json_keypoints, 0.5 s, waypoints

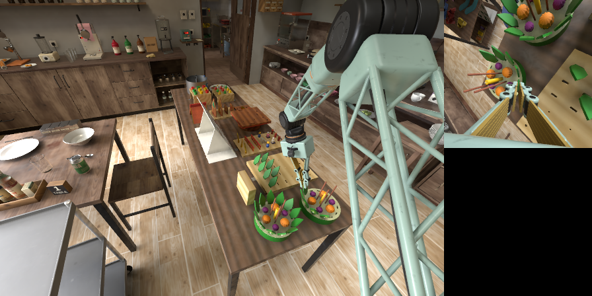R 755 275 79, -8 -44 -89, 16 88 -45, 4. Base. Camera 48 260 788, 62 45 -64, 59 -80 0
{"arm": {"points": [764.7, 327.8, 186.0, 753.3, 264.3, 84.1, 757.1, 285.7, 73.3]}, "base": [0.0, 0.0, 0.000]}

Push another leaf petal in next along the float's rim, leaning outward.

{"arm": {"points": [764.5, 329.4, 190.1, 752.1, 260.4, 90.9, 758.0, 293.0, 74.5]}, "base": [-0.1, 0.1, 0.000]}
